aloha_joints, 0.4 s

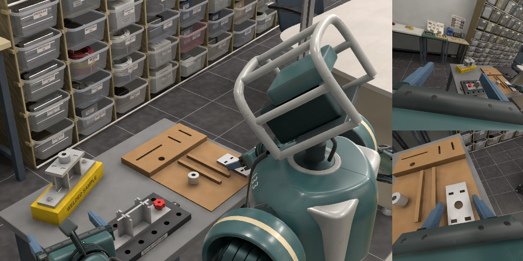R joints -29 49 15 111 -152 39 28, 428 -480 23, 76 -15 -63, -20 -98 0, 68. L joints 8 34 43 139 -100 81 -5, 395 318 363, 87 -46 -18, -46 -89 3, 110. Torso joints 418. Base. Camera -261 916 1124, 44 -72 -54, -86 -52 0
[0.131, 0.592, 0.758, 2.434, -1.742, 1.411, -0.089, 1.00, -0.499, 0.850, 0.269, 1.941, -2.655, 0.684, 0.496, 0.62, 0.418, 0.000, 0.000, 0.000]

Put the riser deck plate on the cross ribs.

[0.131, 0.592, 0.758, 2.434, -1.742, 1.410, -0.089, 1.00, -0.487, 0.840, 0.252, 1.923, -2.664, 0.672, 0.490, 0.62, 0.418, 0.000, 0.000, 0.000]
